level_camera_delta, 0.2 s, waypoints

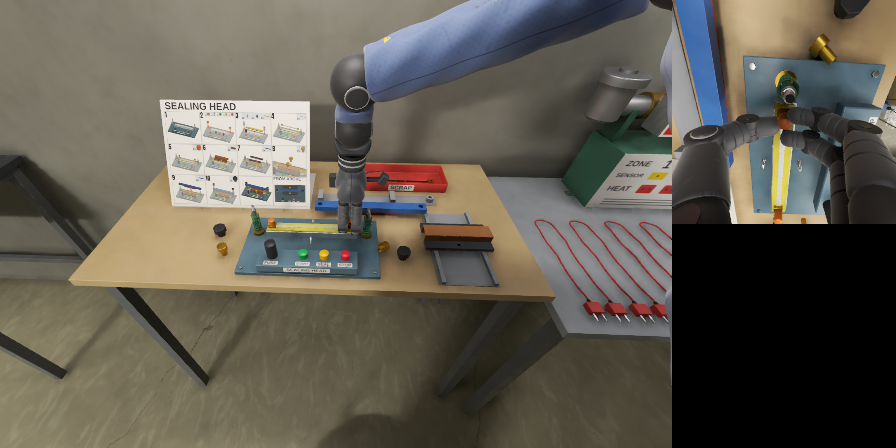R 33 523 545, 0 100 0, -5 0 -100, 3, tips 0 -16 159, 15 13 160, -15 6 158. Base. Head -4 43. Camera 572, 0 69 72, 100 0 0

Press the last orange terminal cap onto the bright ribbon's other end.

R500502500500500500497t500503499i500495498m500501500 B500500500
